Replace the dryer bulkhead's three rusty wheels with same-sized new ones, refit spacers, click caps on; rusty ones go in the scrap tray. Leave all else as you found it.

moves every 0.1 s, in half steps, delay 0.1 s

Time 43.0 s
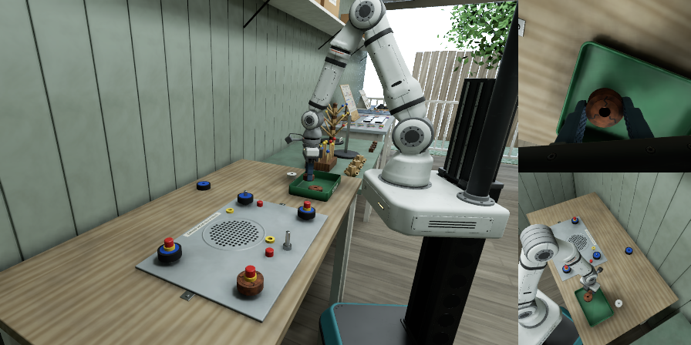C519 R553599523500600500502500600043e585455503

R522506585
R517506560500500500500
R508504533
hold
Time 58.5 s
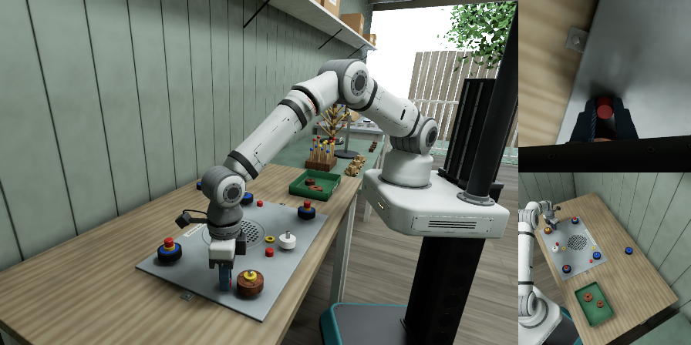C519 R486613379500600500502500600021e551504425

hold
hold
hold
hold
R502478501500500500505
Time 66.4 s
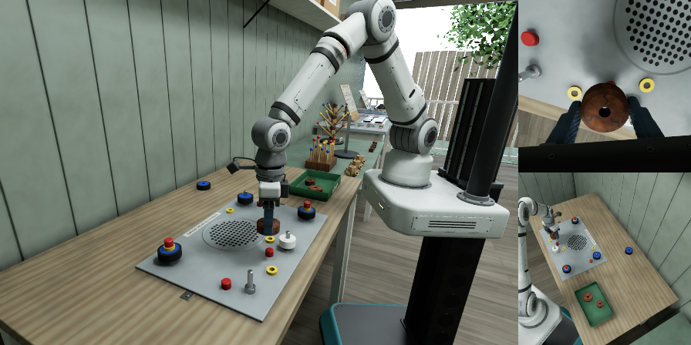C519 R510592410500600499502501600057e568469443

R536500596
R538500597
R539500596
R539502596
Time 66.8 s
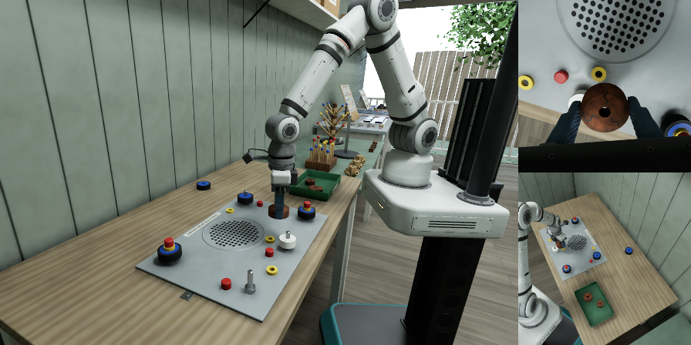C519 R518592431500600500502500600057e572462454

R541502597
R542504595
R543504593
R543504593
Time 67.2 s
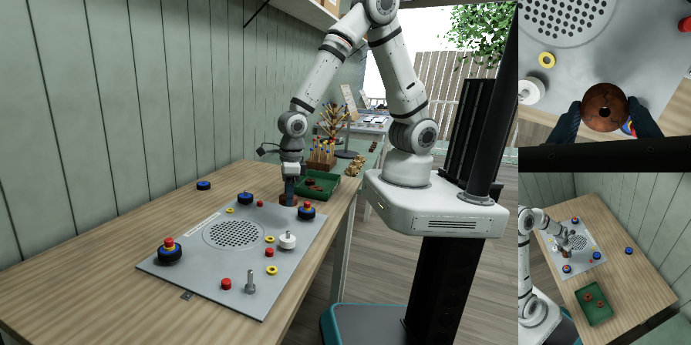C519 R527593452500600500502500600057e577457464

R545504594
R545504594
R546506593
R546506593
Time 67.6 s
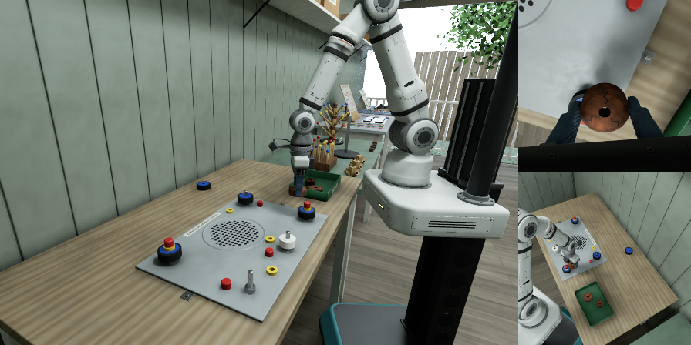C519 R536594473499600500502500600057e581453475

R548508592
R548508592
R548508592
R550508593501500498500
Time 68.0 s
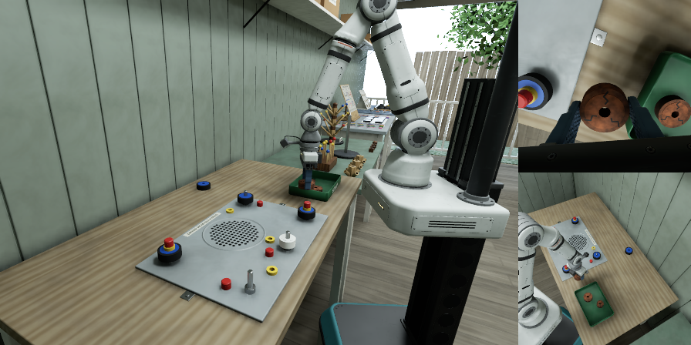C519 R547595493499600500502500600057e585452485

R551510591
R551510591
R552510590
R552510590
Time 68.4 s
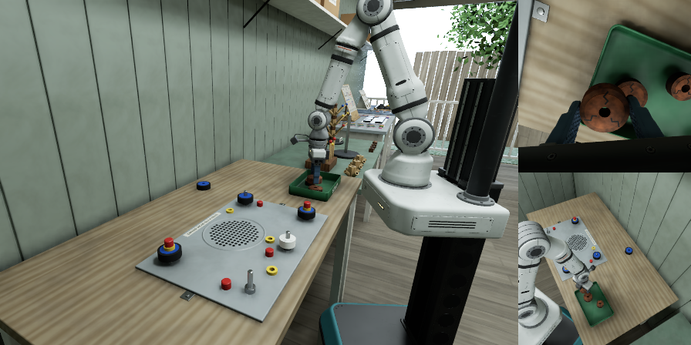C519 R558597513500600500502500600057e588452496

R554508591
R554508591
R553508588
R545506571
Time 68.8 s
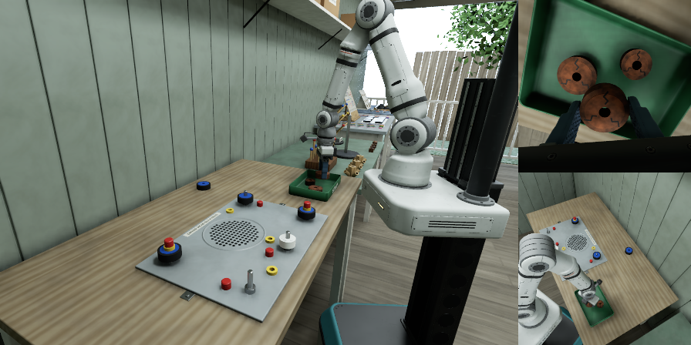C519 R570599532500600500502500600057e593453508

R532504551
R515502528
R504500509500500500500
R499500502
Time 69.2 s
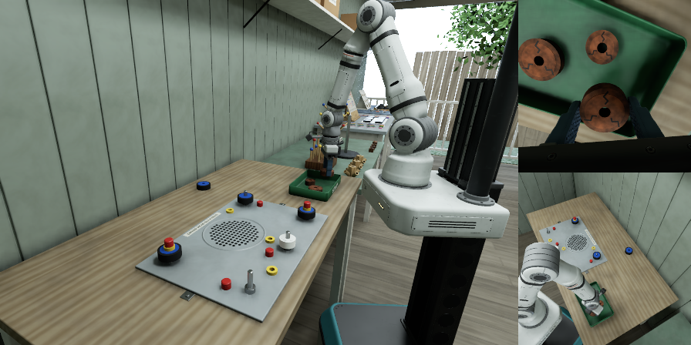C519 R575600541500600500502500600057e597454515

hold
R500502500
R500514500
R498526499
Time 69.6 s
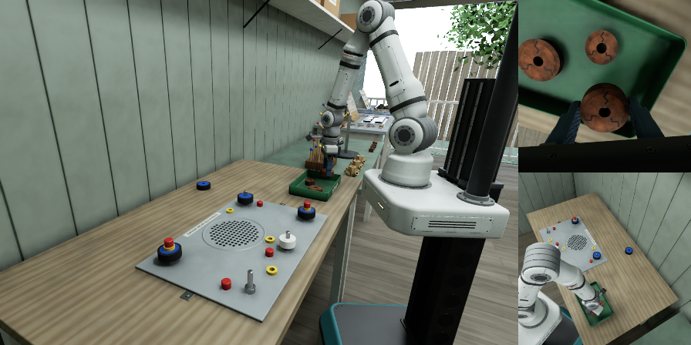C519 R575601541500600500502500600057e596454515

R496536502
R499538502
R499536502
R499532502
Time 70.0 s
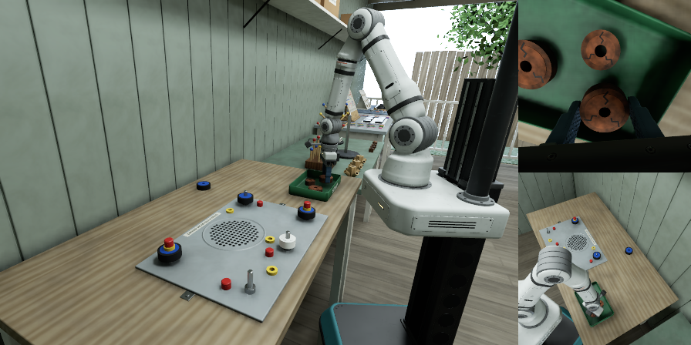C519 R575609541500600500502500600057e591459521

R498520499
R500510500500500500510
hold
hold
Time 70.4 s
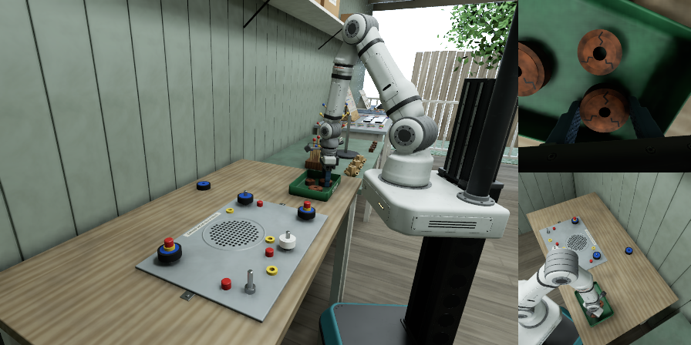C519 R575612541500600500503500600059e588462525

hold
hold
hold
hold
R500484500500500500503
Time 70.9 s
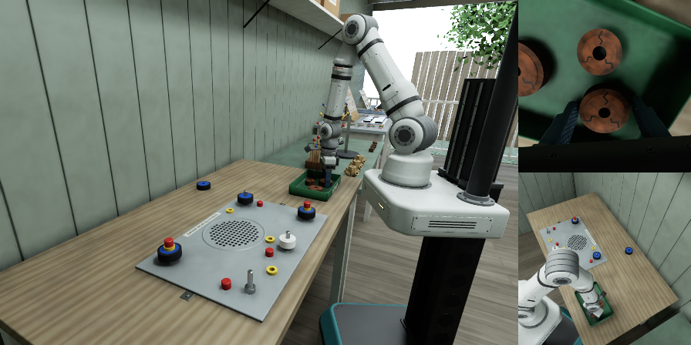C519 R575613542500600500502500600067e588463525

R497470498
R479464496
R455466496
R428468495
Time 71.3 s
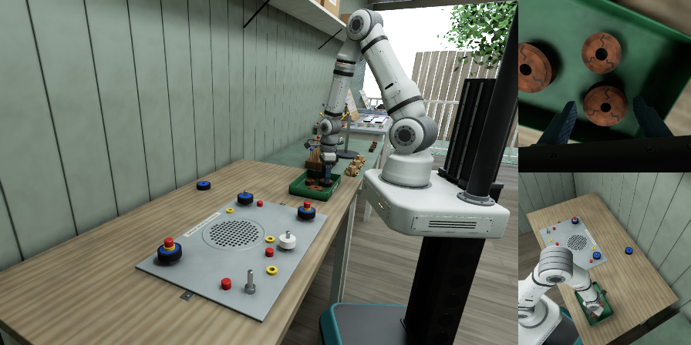C519 R573608541500600500503500600070e590459521

R411472491
R402480490
R401488492
R401492492
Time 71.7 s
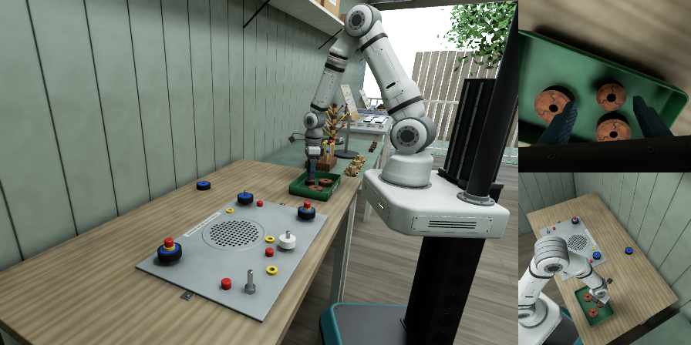C519 R555602539500600500503500600070e585458514

R402496490
R400500489
R402502490
R401502492
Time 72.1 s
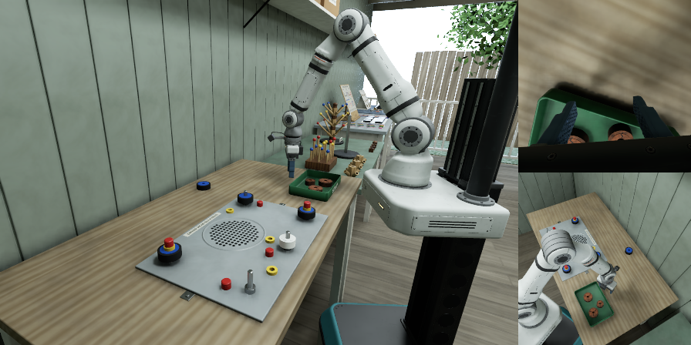C519 R533601537500600500502500600070e575463511

R401504492
R401506492
R402506490
R400506489
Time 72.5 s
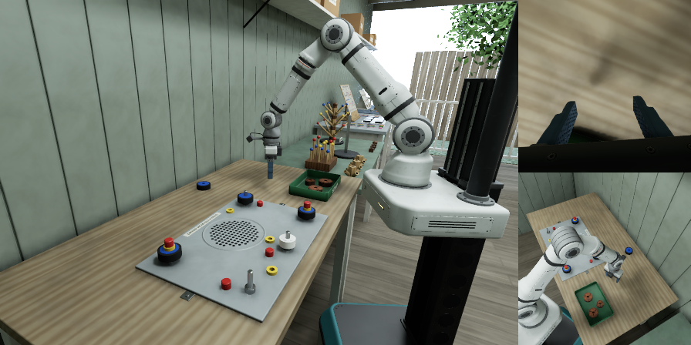C519 R512602535500600500502500600070e564470509

R399506491
R401506492
R402506490
R402506490502500501500
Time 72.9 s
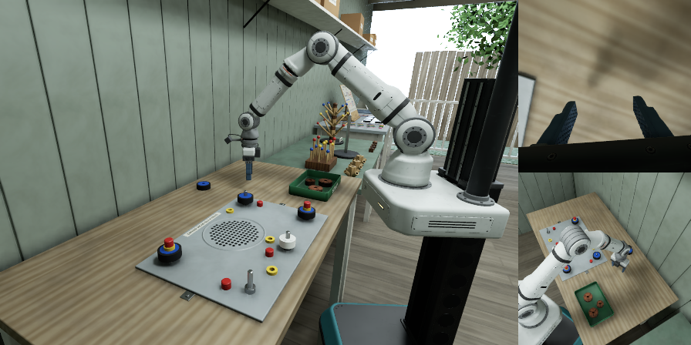C519 R490603533500600500502500600070e553481508

R401508492
R401508492
R401506492
R402504490
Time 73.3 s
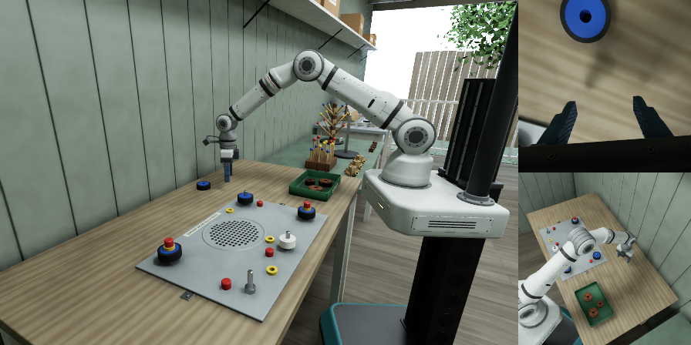C519 R468605531501600500502500600070e542495506

R404504491
R421504495
R441504496
R469500497
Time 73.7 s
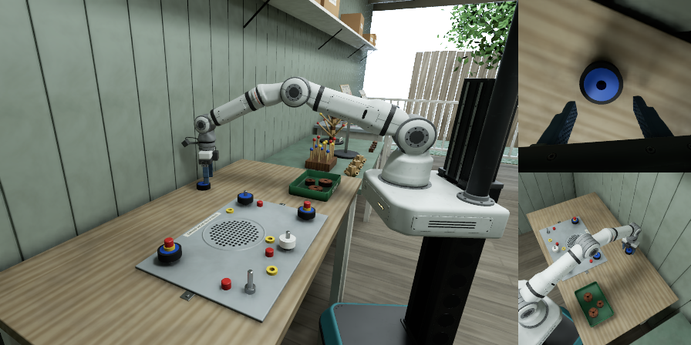C519 R449607529501600500502500600070e533516505

hold
hold
hold
R499520502
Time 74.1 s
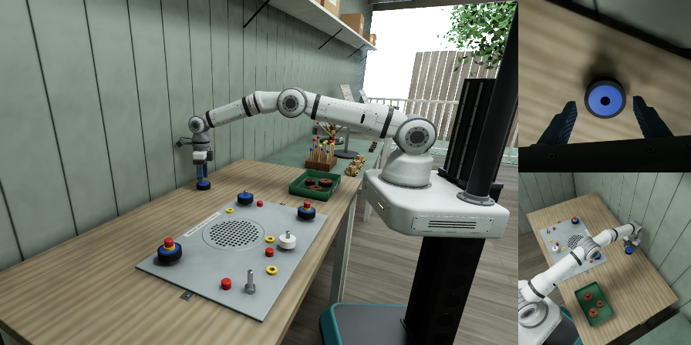C519 R445607528500600500502500600070e531522504

R499538502
R502536501
R500520500
hold
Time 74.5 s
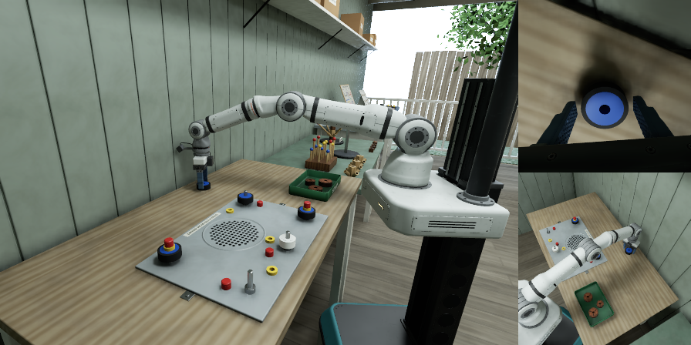C519 R444613528500600500502500600070e531526505

R500502500
hold
R502498501500502500474
hold
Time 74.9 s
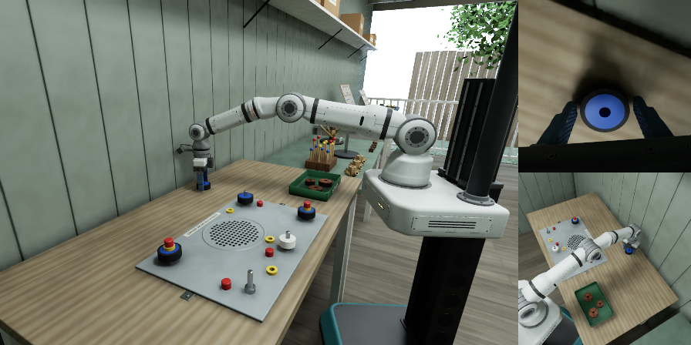C519 R445614528500600500502500600070e530527505

R500500500500500500500
hold
hold
hold
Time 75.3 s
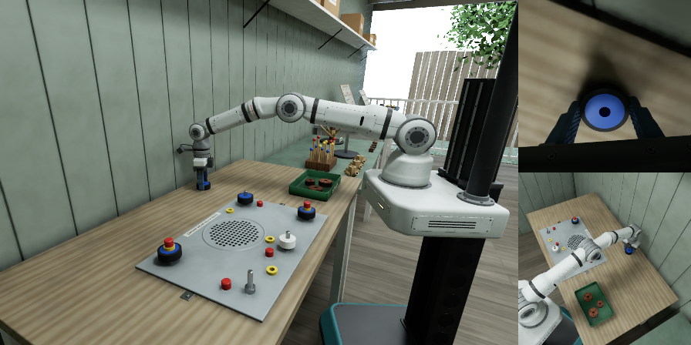C519 R445614528500600500503500600057e530527505

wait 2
R500486500
R502472497
R509466478
R517468454
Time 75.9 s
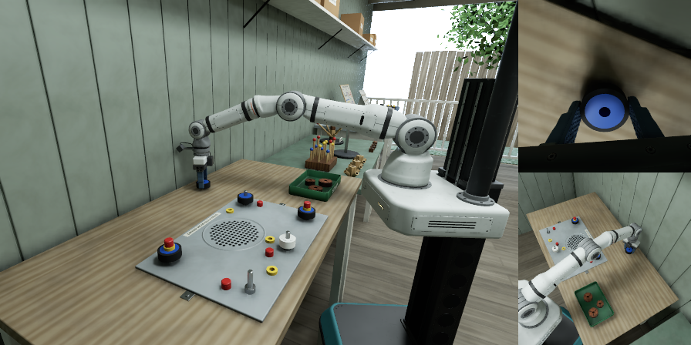C519 R445611528500600500503500600057e531524504

R524470428
R531474409
R536480402
R537482400
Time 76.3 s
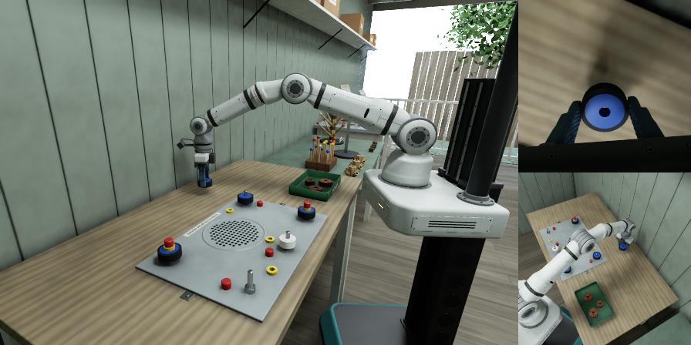C519 R450605514500600500503500600057e534508497

R536486402
R536486402
R535488399
R535490399
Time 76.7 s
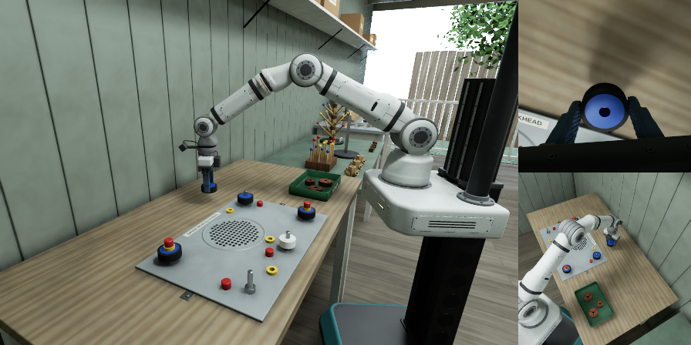C519 R458602492500600500503500600057e538495486

R534490401
R536490402
R536490402
R534492401
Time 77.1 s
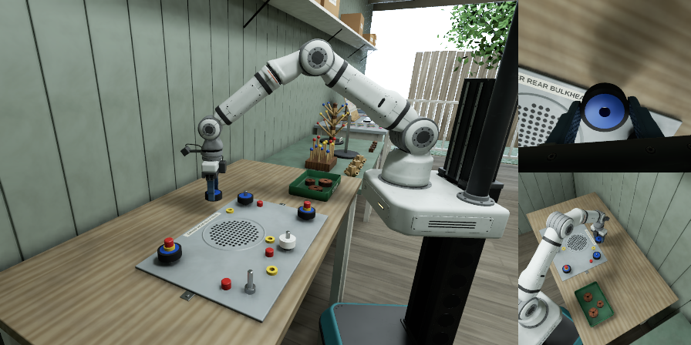C519 R465600471500600500503500600057e542488474

R534492401
R536492402
R536490402
R534490401
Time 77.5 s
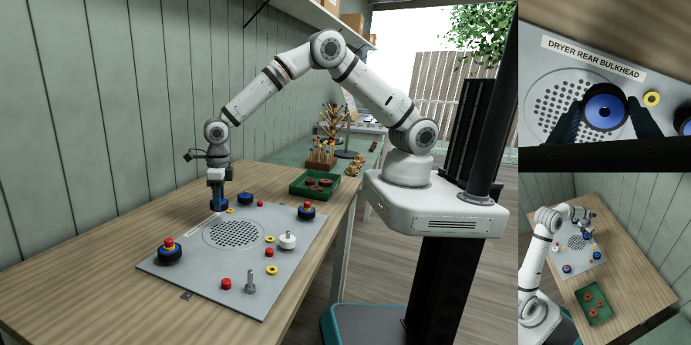C519 R473598449500600500503500600057e547483463

R534492401
R534492401
R534492401
R534492401
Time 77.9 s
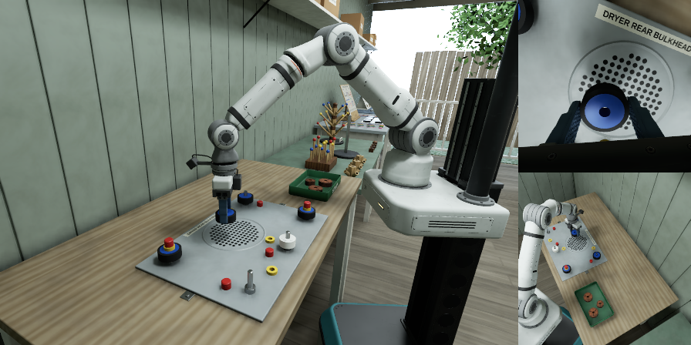C519 R481597427500600500503500600057e551481452

R536494402
R537494400
R535496399
R534496401
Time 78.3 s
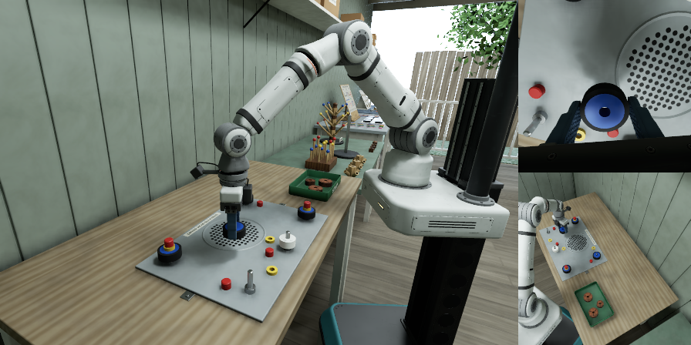C519 R489595406500600500503500600057e556482441

R535500404
R534502405
R528506421
R519508443
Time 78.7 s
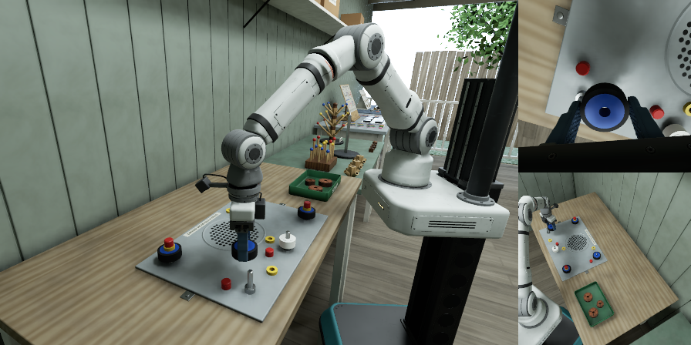C519 R496595384500600500503500600057e560485430

R509504470
hold
hold
hold
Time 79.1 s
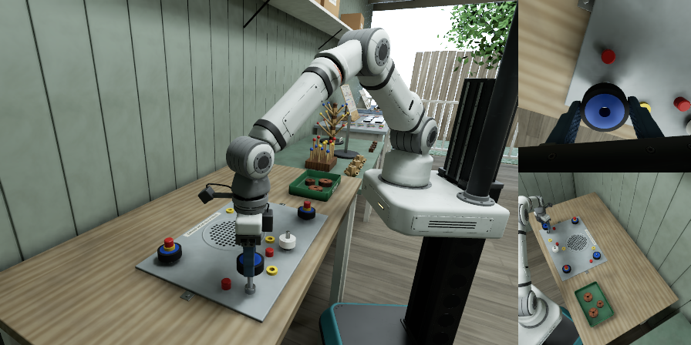C519 R499596376500600500503500600057e561488426

R499506502
R500514500
R500518500
R500520500
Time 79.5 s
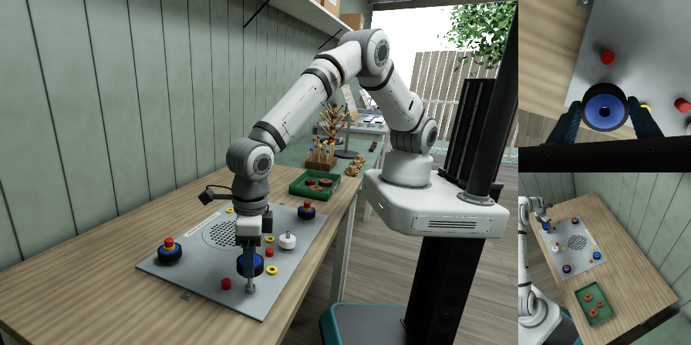C519 R499598376501600500503500600057e560489426

R502526501
R500532500
R500532500
R500528500
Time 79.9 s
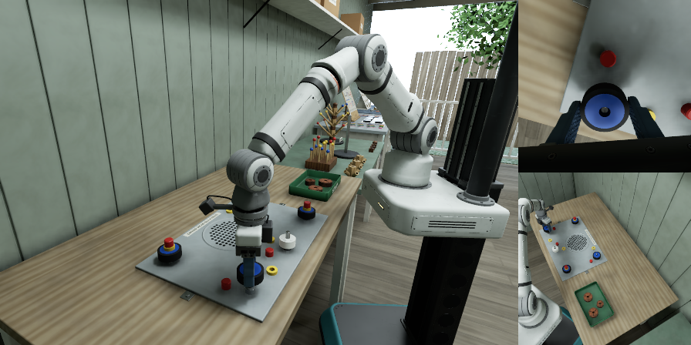C519 R499604376501600500503500600057e559492425

R500520500
R500514500
hold
hold
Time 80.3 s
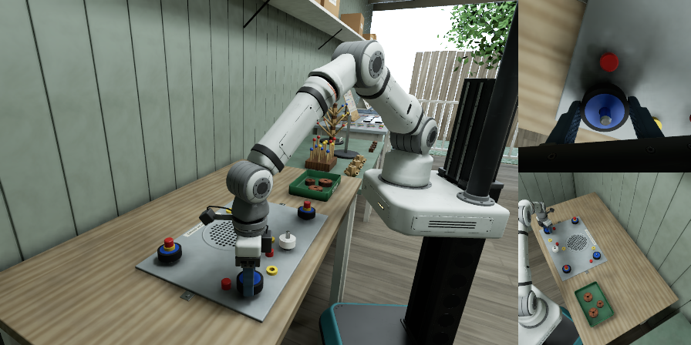C519 R499609376501600500503500600057e558494424

R500500500500500500510
R500500500500500500513
hold
hold
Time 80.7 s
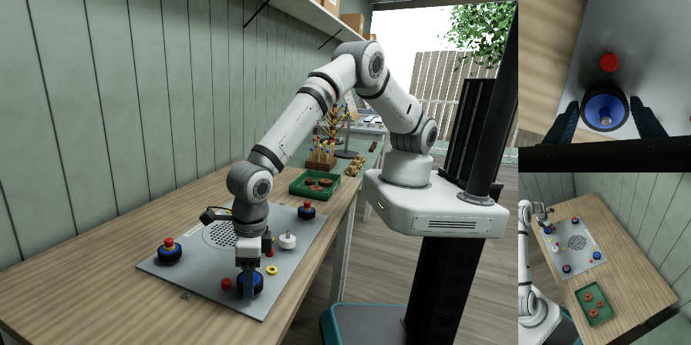C519 R499609376501600500503500600068e558494424

hold
R502494501
R502474501
R501452503499500502469
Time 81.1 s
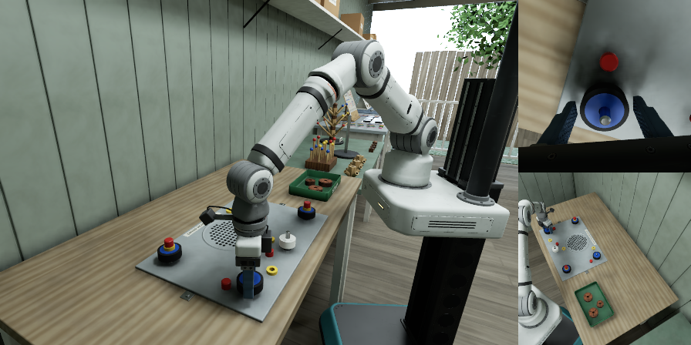C519 R499608377501600500503500600070e558494424

R508442510
R517442522
R529462537
R536490544
